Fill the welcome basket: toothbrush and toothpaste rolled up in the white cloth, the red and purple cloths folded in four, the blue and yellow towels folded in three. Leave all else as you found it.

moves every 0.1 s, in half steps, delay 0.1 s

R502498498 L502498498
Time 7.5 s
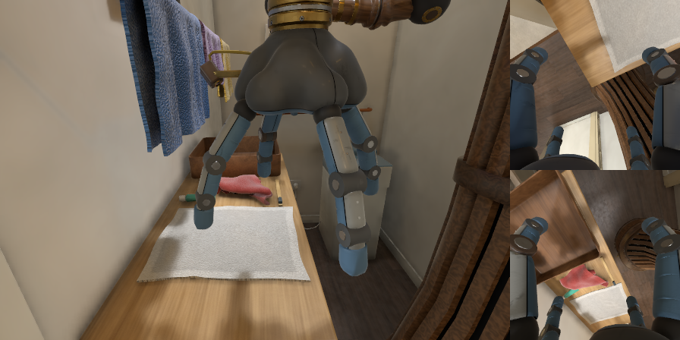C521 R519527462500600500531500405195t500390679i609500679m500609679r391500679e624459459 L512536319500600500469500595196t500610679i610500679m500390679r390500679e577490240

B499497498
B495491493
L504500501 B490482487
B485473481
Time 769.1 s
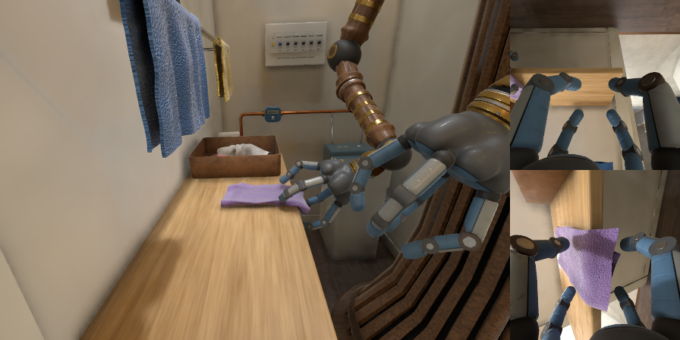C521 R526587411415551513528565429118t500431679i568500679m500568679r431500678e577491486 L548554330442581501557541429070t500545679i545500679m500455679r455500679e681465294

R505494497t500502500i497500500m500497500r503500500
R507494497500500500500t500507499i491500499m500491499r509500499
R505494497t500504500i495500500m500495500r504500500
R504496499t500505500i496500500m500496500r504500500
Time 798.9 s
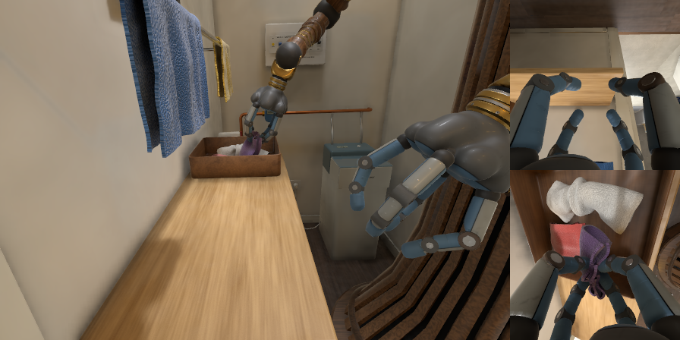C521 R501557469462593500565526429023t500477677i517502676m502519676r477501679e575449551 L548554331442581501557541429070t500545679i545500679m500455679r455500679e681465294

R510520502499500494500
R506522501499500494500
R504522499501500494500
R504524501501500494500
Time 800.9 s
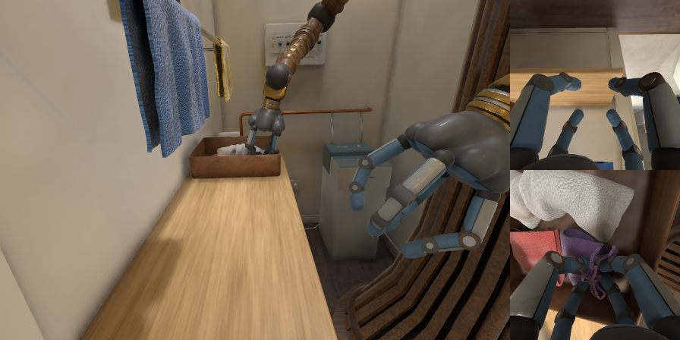C521 R501574470476597500568517429027t500476678i521501677m502522677r476501678e568453544 L548554331442581501557541429070t500545679i545500679m500455679r455500679e681465294

R502498498501500494500t500495501i509498503m498509502r495498501
R500498498501500494500t500496501i508499502m498507502r495498501
R500498500499500494500t500495500m499506501r494499500
R502498500499500494500t500496500i502500500m500502500r495499500
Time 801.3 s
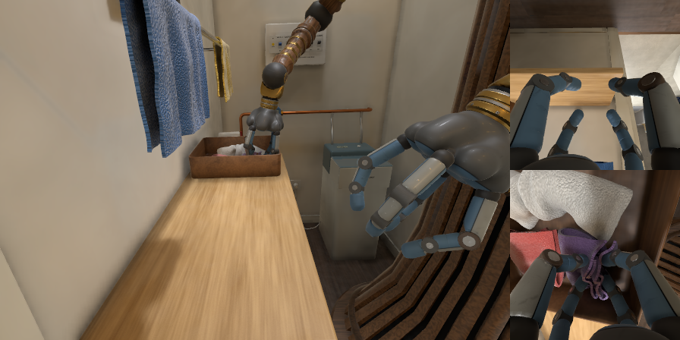C521 R501573470480598500569514429041t500470679i531500679m500531679r470500679e566451543 L548554330442581501557541429070t500545679i545500679m500455679r455500679e681465294

R502498500501500494500t500494500i503500500m500503500r493500500e495500497
R502498498501500494500t500498500
R502498498500500492500t500497500i505500500m500504500r492500500
R502496498500500492500
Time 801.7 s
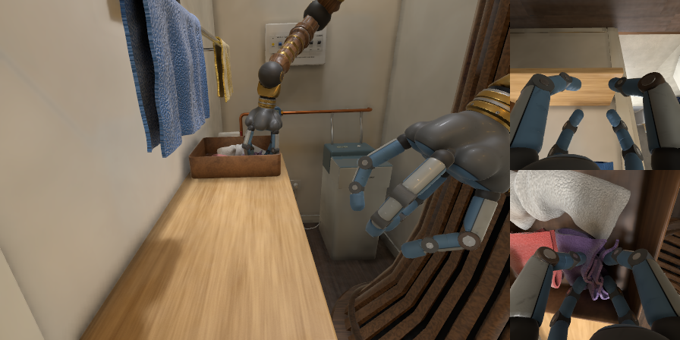C521 R502573470485599501569511429049t500466679i534500679m500534679r464500679e564451543 L548554331442581501557541429070t500545679i545500679m500455679r455500679e681465294

R504496499500500492500t500496500i505500500m500505500r492500500
R504498501500500492500t500498500i503500500m500503500r495500500
R504498501500500492500t500495500i505500500m500505500r493500500
R504496501500500492500t500497500i503500499r496500500
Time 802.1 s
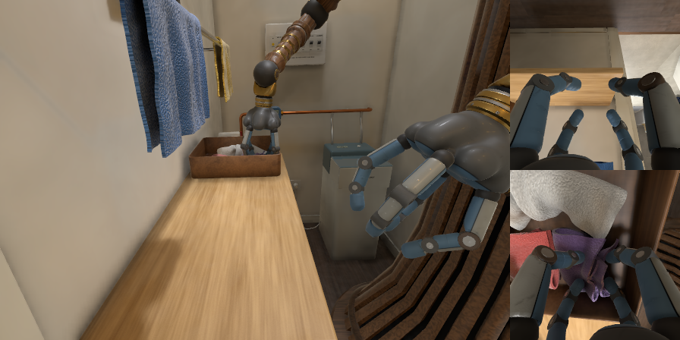C521 R503573470491600500570506429057t500462679i538500679m500538679r457500678e561450542 L548554331442581501557541429070t500545679i545500679m500455679r455500679e681465294

R504496501501500494500t500494500i505500500m500506500r494500501
R504496499501500496500t500497500i503500500m500503500r497501501
R504494499501500496500t500497500i504500500m500504500r496501501
R504490499t500498500i503500500
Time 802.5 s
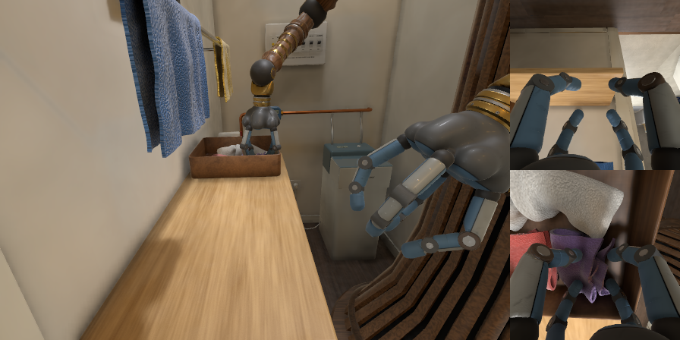C521 R503572470496600501570504429067t500457679i543500679m500544679r452500679e560449541 L548554331442581501557541429070t500545679i545500679m500455679r455500679e681465294

R504486499500500498500r499500500
R504482501t500498500i502500500m500502500r502500500
R504478501
R504474501
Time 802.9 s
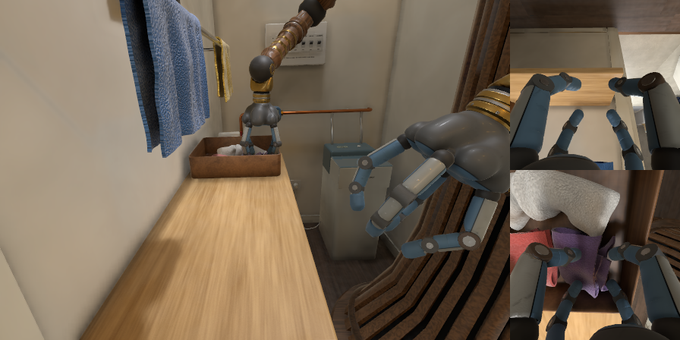C521 R504568470496600501570503429072t500454679i546500679m500546679r453500679e559447543 L548554331442581501557541429070t500545679i545500679m500455679r455500679e681465294

R504466499500500502500r501500500
R504460499499500504500r501500500
R504454499498500508500
R504454499500500510500
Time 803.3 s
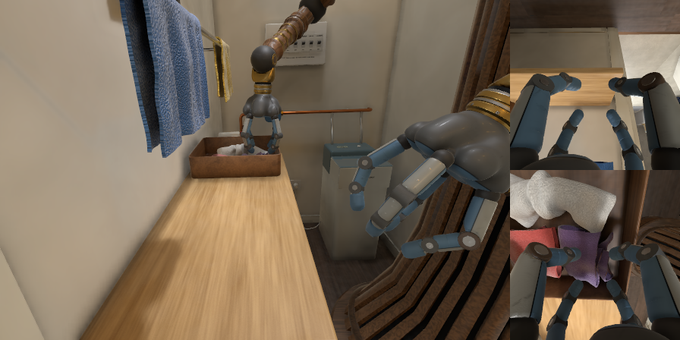C521 R504558470492600500570506428072t500454679i546500679m500546679r454500679e561443547 L548554331442581501557541429070t500545679i545500679m500455679r455500679e681465294

R508458500500500510500
R509464496500500510500
R511466496500500510500
R511470494500500510500
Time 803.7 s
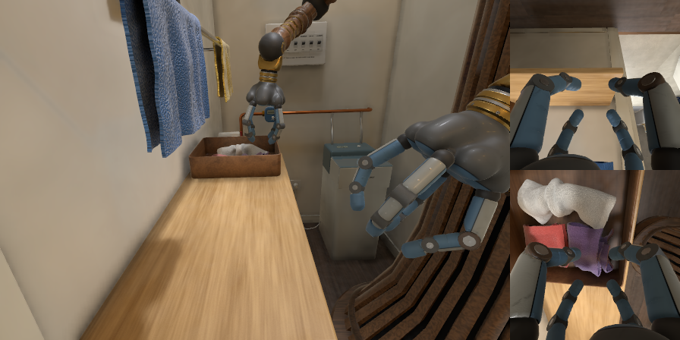C521 R505551469485599500569511428072t500454679i546500679m500546679r454500679e565440551 L548554331442581501557541429070t500545679i545500679m500455679r455500679e681465294

R511478494500500510500
R509484496501500506500
R507490497
R502496498
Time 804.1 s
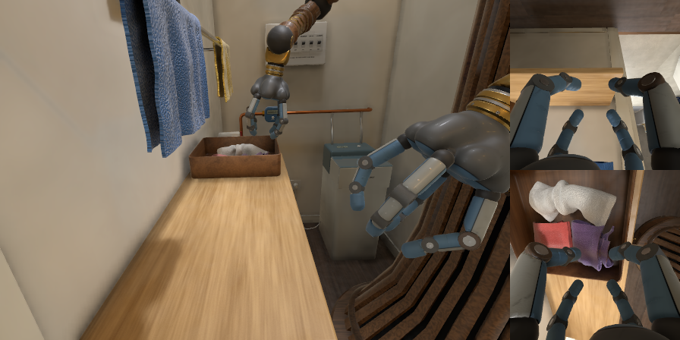C521 R507548468480598501568515429072t500454679i546500679m500546679r454500679e567440552 L548554331442581501557541429070t500545679i545500679m500455679r455500679e681465294

hold
hold
R492506500499500496500i499500500m500498499r501500500
R481514502500500490500t500504499i495500498m500494498r505500498
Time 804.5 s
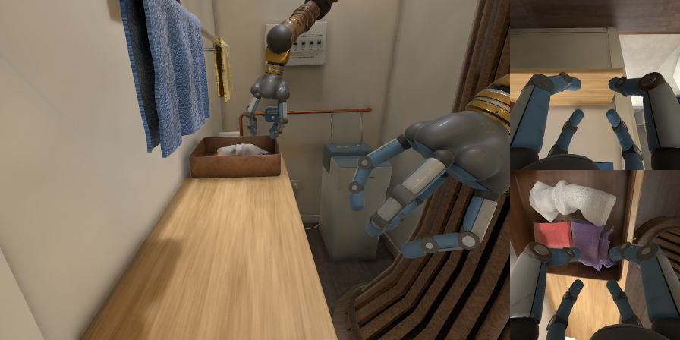C521 R506548469481598500568513428072t500454679i546500679m500546679r454500679e566440552 L548554331442581501557541429070t500545679i545500679m500455679r455500679e681465294

R475522501499500485500t500502500i498500500m500497500r502500500
R471526500499500484500t500502499i497500499m500497499r503500499
R473528501499500484500t500505499i492500498m500492498r508500498
R482528500498500487500t500500501i501500500m500501500r499500500
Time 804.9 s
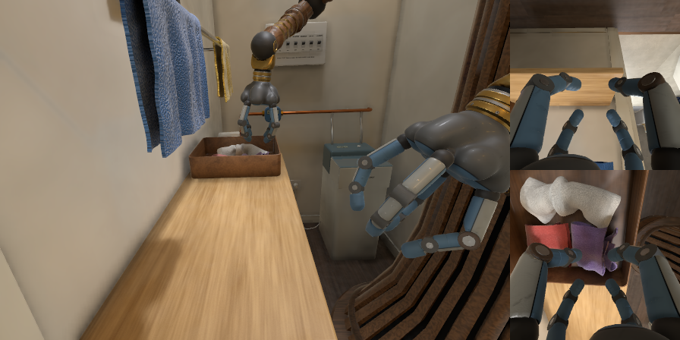C521 R500554469494600500570504428063t500458678i541500678m500540678r459500678e558440546 L547554331442581501557541429070t500545679i545500679m500455679r455500679e681465294

R490530500500500492500t500503499i496500499m500495499r504500499
R496532501501500494500t500500501i502500502m500502502r498500502
R498530500501500496500t500503499i497500499m500497499r503500499
R500530500t500507498i490500497m500491497r510500497
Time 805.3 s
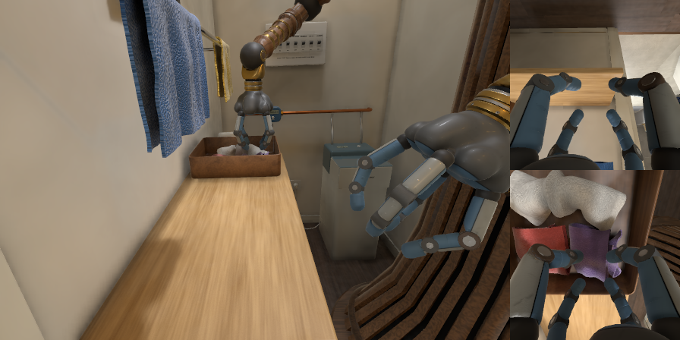C521 R498562469499600500570500428059t500460678i540500678m500539678r460500678e555443542 L548554331442581501557541429070t500545679i545500679m500455679r455500679e681465294

R502526498500500500500t500499501i501500501m500502501r499500501
R505520497
R507518497
R509516496
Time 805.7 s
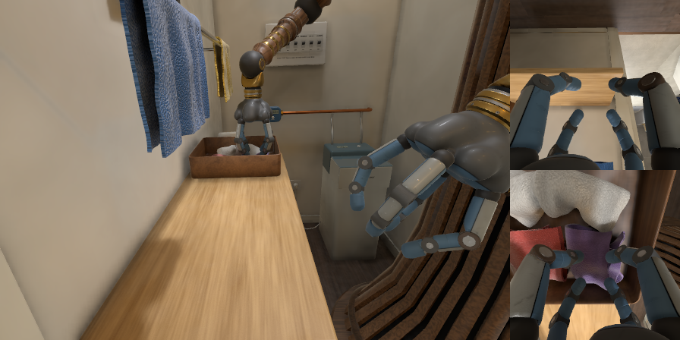C521 R499567469500600500570500428061t500460679i540500679m500540679r460500679e555446540 L548554331442581501557541429070t500545679i545500679m500455679r455500679e681465294

R509512494
R509512496
R507512497
R507510497i501500500m500501500r499500500
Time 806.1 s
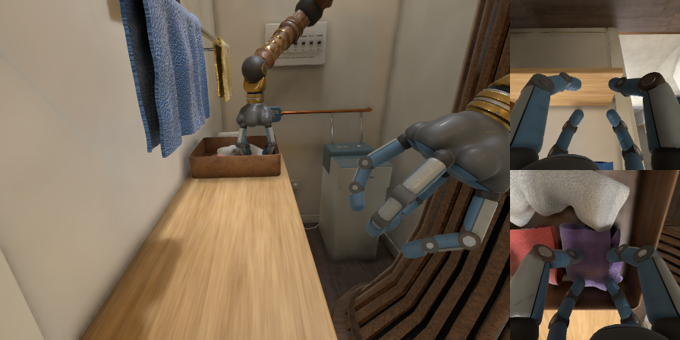C521 R500571468499600500570500428061t500459679i540500679m500540679r460500679e556448539 L548554330442581501557541429070t500545679i545500679m500455679r455500679e681465294

R507510497
R507510497
R507508497
R506506499t500499500i501500500m500501500r499500500
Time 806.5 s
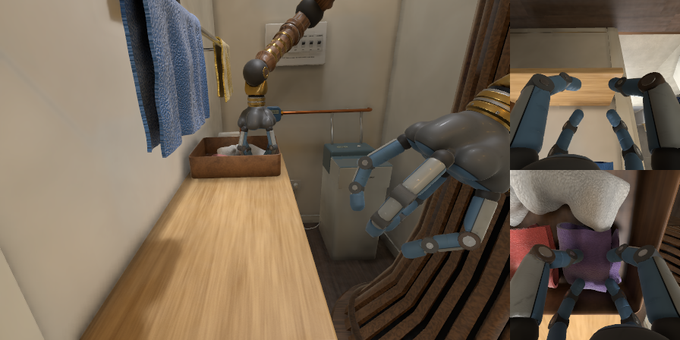C521 R501573467499600500570500428062t500459679i541500679m500541679r459500679e556449538 L548554330442581501557541429070t500545679i545500679m500455679r455500679e681465294

R504504499
hold
R502502500t500499500m501502500
hold
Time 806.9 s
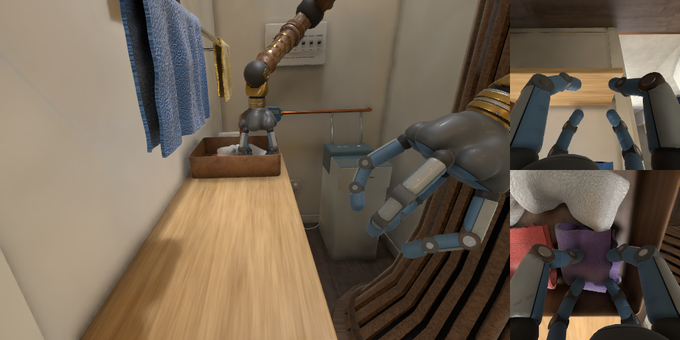C521 R501573467499600500570500428062t500459679i541500679m500541679r459500679e556450538 L548554330442581501557541429070t500545679i545500679m500455679r455500679e681465294

hold
Rt500499500
Rm501502501
R502494500
R502490500t500499500
R504484501500500498500
